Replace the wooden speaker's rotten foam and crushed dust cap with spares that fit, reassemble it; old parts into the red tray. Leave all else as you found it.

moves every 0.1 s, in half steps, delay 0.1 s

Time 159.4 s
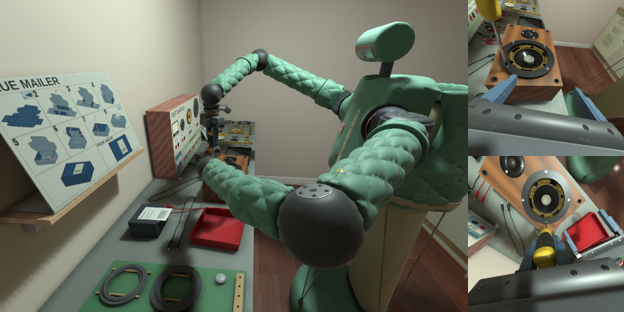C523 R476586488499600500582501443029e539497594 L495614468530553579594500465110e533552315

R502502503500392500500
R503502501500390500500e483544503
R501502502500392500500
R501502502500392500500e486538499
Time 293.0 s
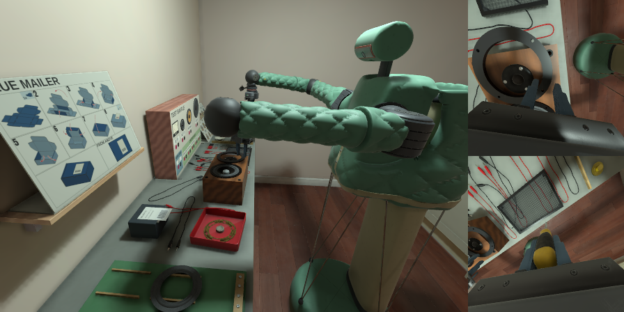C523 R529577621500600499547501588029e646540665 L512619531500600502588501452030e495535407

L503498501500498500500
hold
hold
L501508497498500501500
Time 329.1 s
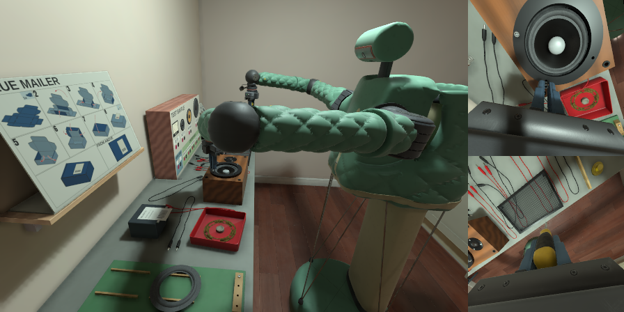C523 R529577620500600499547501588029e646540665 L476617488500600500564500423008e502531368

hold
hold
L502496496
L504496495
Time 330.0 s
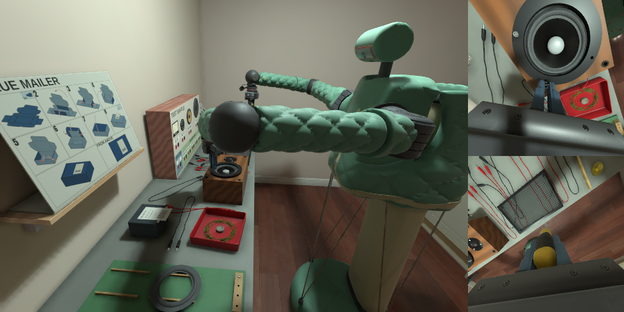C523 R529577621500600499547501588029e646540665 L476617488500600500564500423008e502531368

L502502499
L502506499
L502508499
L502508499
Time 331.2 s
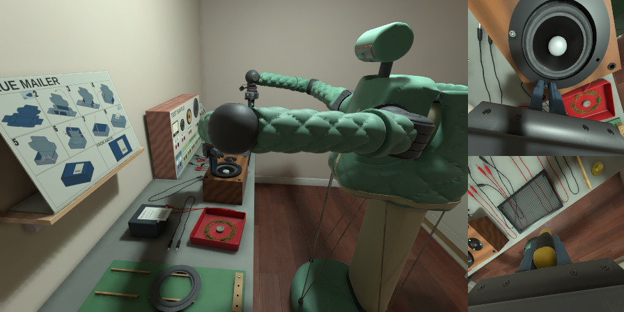C523 R529577621500600499547501588029e646540665 L476622488500600500564500423018e502533369

hold
hold
L502486496
L505474488
L511476459
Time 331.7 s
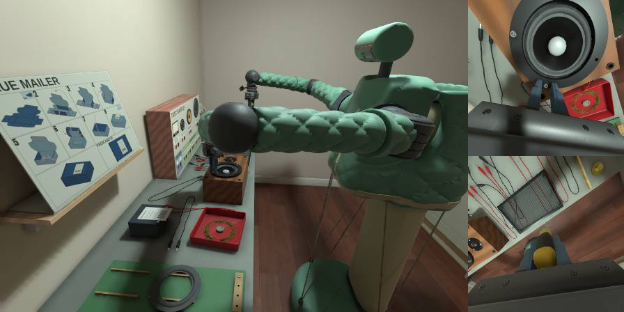C523 R529577621500600499547501588029e646540665 L476620488500600500564500423018e502532369

L519488426
L525494404
L528496395e538502415
L527500396e540504418
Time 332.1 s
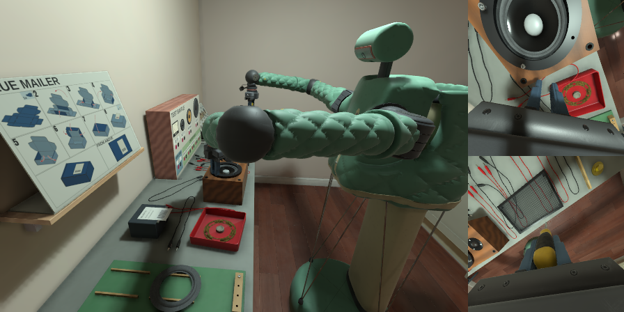C523 R529577620500600499547501588029e646540665 L481618469500600500564500423018e510531349

L527504396e547506414
L528510398e548514420
L525514397500500500500e555516416
L526516394e558516421
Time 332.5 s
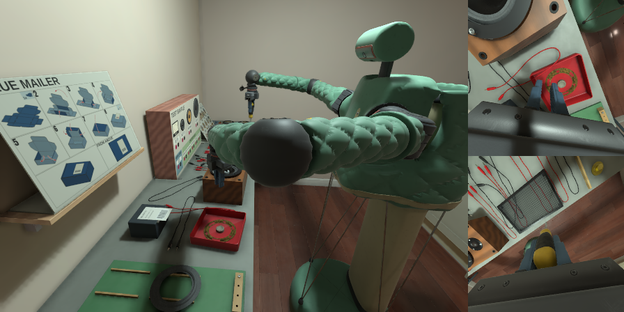C523 R529577621500600499547501588029e647540666 L486619449500600500564500423018e519532334

L528522395e563520421
L526522399e562520428
L527524396e568522430
L527524396e571520432
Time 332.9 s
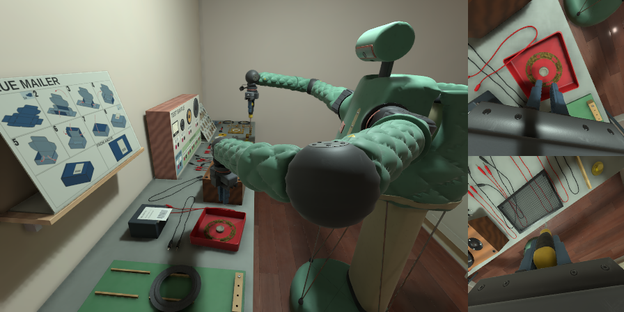C523 R529577620500600499547501588029e646540665 L491625426500600500564501423018e534536315

L526524399e573524438
L525524397e576522441
L528526398
L528524398
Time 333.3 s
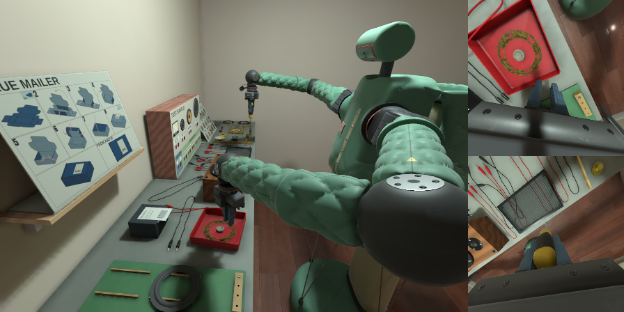C523 R529577621500600499547501588029e646540665 L496630404500600500564500423018e553540299

L527526396
L525526397
L525528401
L521540418
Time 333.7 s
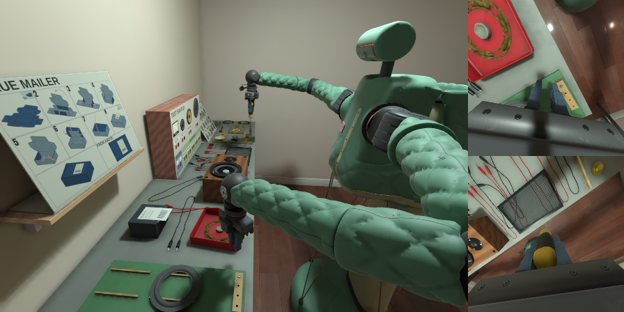C523 R529577620500600499547501588029e646540666 L503637379500600500564500423018e579547285

L517552434
L509544464
L505530485
L502512496
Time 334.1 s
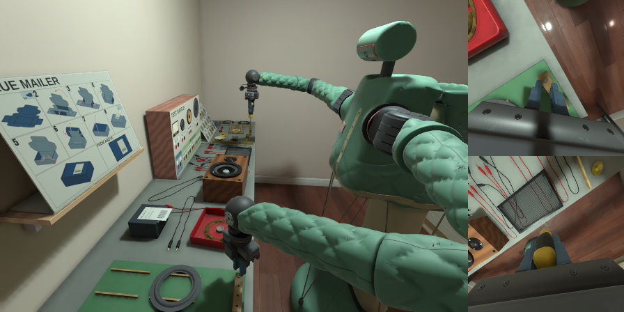C523 R529577620500600499547501588029e646540665 L505647370500600500564500423018e586550282

hold
hold
hold
hold
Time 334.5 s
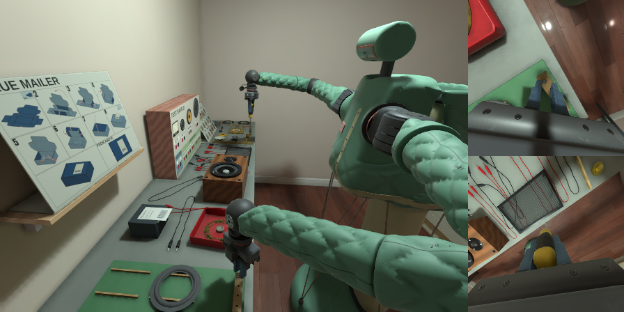C523 R529577620500600499547501588029e646540665 L505648370500600500564500423018e586550282

L501498502
hold
hold
hold
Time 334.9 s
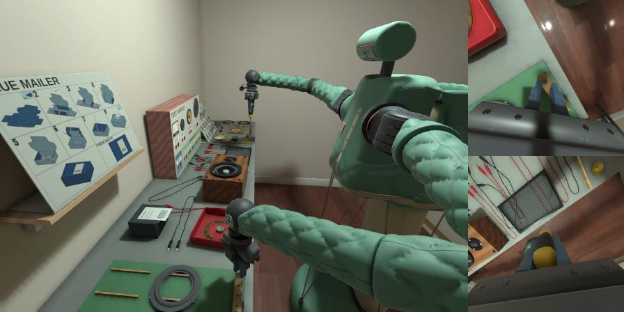C523 R529577620500600499547501588029e646540665 L505648370500600500564500423018e585550282

L501506502
L501516502e476496507
L500520500e476494507
L499516498
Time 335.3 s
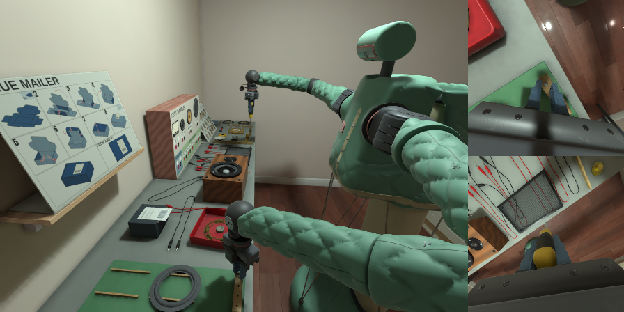C523 R529577620500600499547501588029e646540665 L505650371500600500564500423018e584550283

L502510499
hold
hold
L503498498500500500483
hold
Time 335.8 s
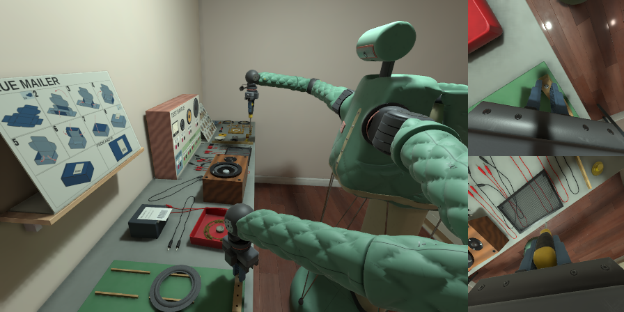C523 R529577620500600499547501588029e646540665 L504652371500600500564500423017e583550283

hold
hold
hold
hold
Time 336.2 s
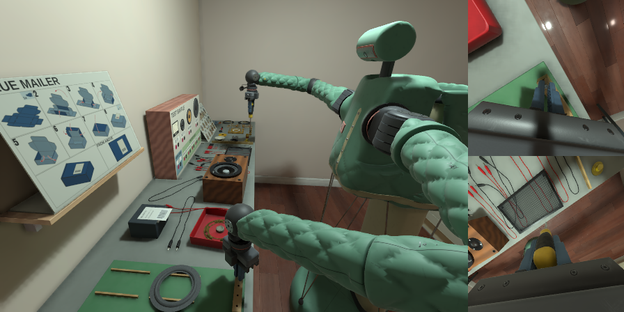C523 R529577620500600499547501588029e646540665 L505652370500600500564500423008e583550283

hold
L501486502
L501472502
L502454499
L502438503
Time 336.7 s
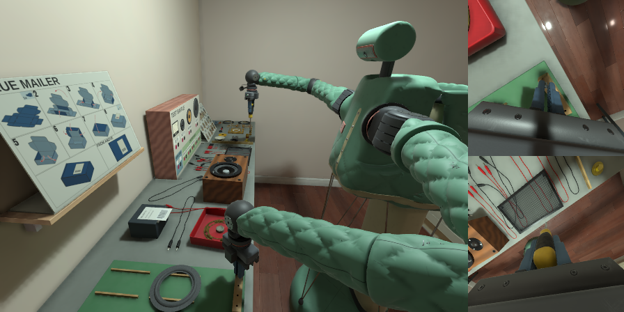C523 R529577620500600499547501588029e646540665 L505647371500600500564500423008e585549282

L502432531
L500434563
L499446589e420474534
L497458602
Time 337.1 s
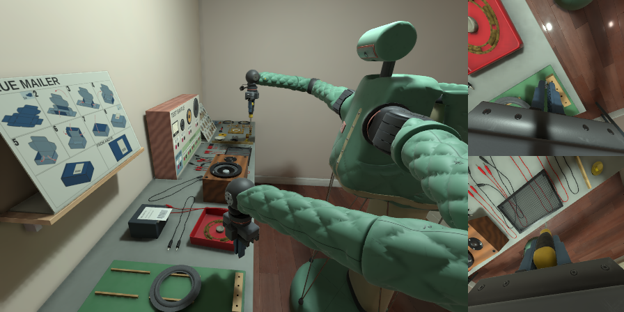C523 R529577620500600499547501588029e646540666 L504633383500600500564500423008e578546285

L498464606
L498464603
L500464602e404472557
L501464604e402470565
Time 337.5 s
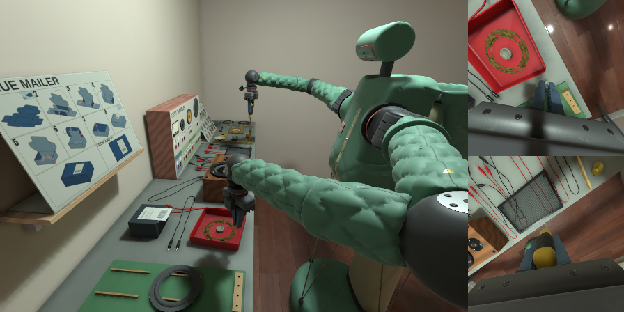C523 R529577620500600499547501588029e646540665 L504626406500600500564500423008e557540296

L500464602e405470570
L499464605e404472578
L498464603e409474582
L498466603e414474583
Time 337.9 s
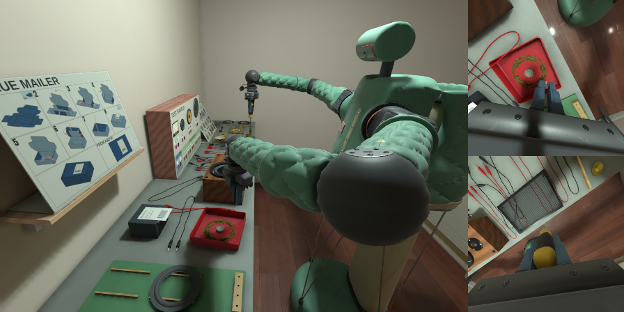C523 R529577621500600499547501588029e646540665 L503618429500600499564500423008e538534312

L499472605e415478592
L499478605e420480596
L499486605
L499492605
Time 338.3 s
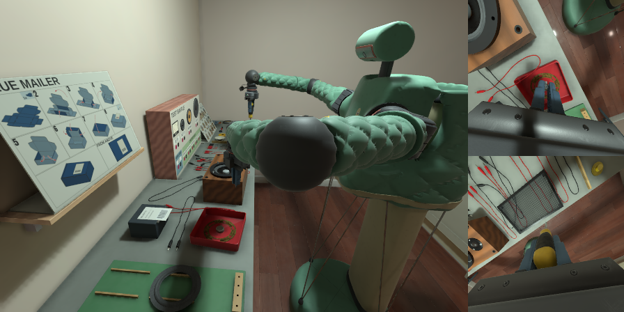C523 R529577621500600499547501588029e646540665 L503614454500600499564500423008e521529332

L497494604e433496607
L499498608e437496609
L499500600e446502609
L500504586e457506595
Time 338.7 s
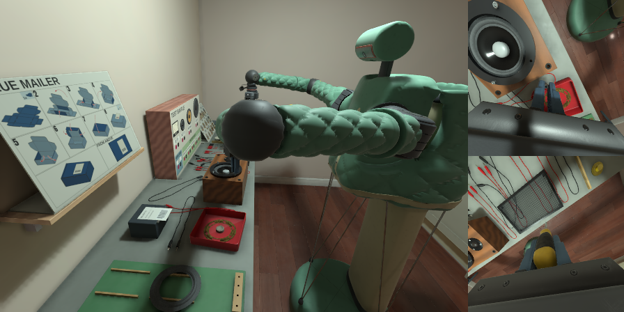C523 R529577621500600499547501588029e646540665 L502614477500600499564500423008e508527355

L500510551
L502518520
L503514501
hold
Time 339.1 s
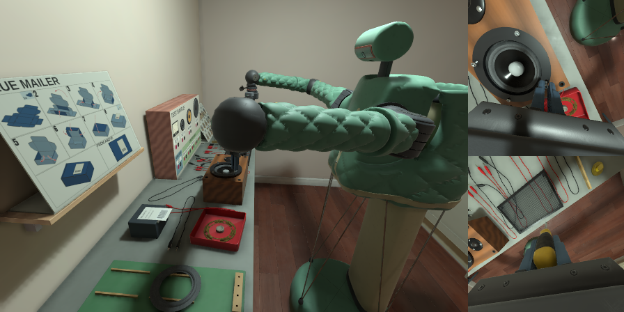C523 R529577621500600499547501588029e646540665 L502617485500600500564500423008e505529362

hold
hold
hold
L502500499
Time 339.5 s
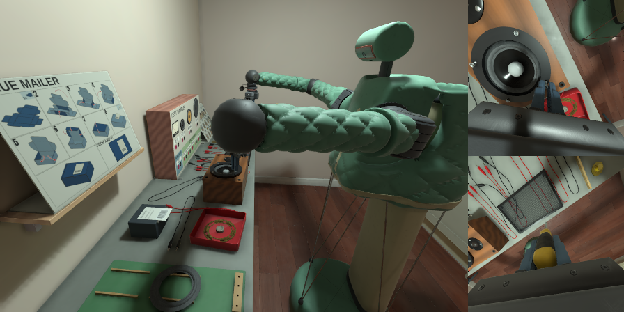C523 R529577621500600499547501588029e646540665 L502617485500600500564500423008e504529362

L501504497
L501508497
L501508497
L502508499
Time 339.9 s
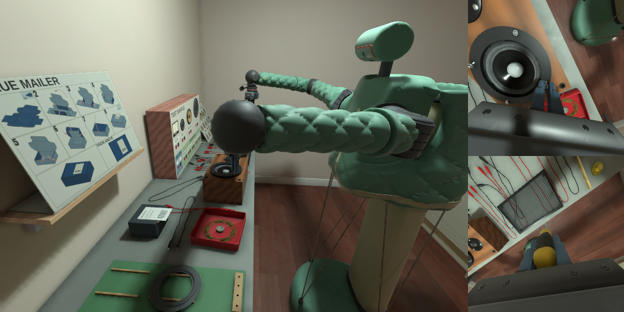C523 R529577621500600499547501588029e646540666 L501619485500600500564500423008e504530363

L502508499
L503508498
L503506498
hold
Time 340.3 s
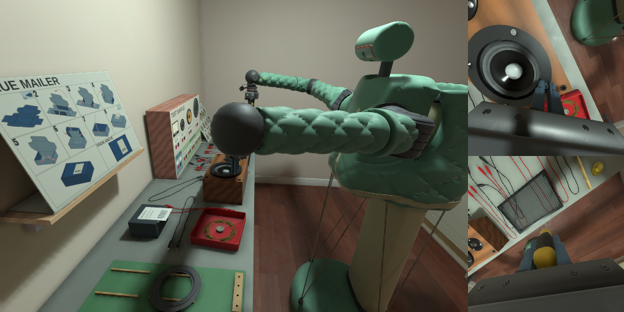C523 R529577621500600499547501588029e646540666 L501621485500600500564500423008e504531363

L502502496500500500510
L501498497
hold
hold
hold
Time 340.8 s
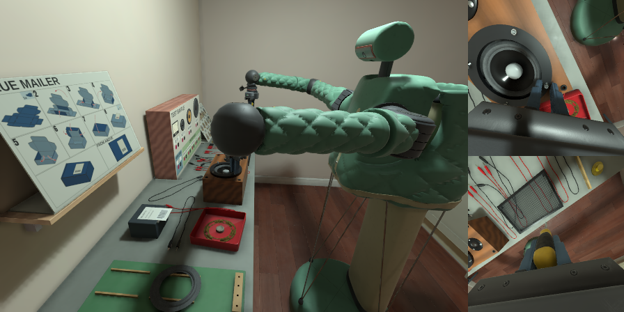C523 R529577621500600499547501588029e646540665 L501621485500600500564500423018e504531363

L503496498
hold
L503496498
L504496495
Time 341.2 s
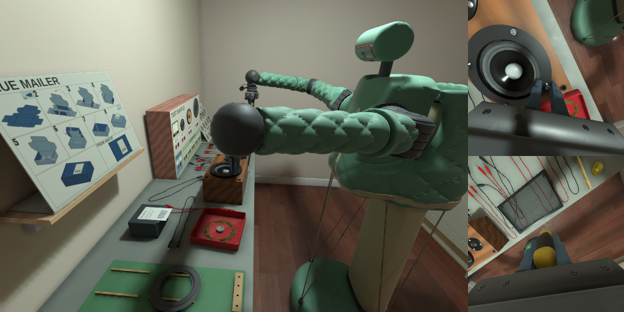C523 R529577621500600499547501588029e646540665 L501621485500600500564500423018e504531363

L503496494
L502496496
hold
L502498499500500500482
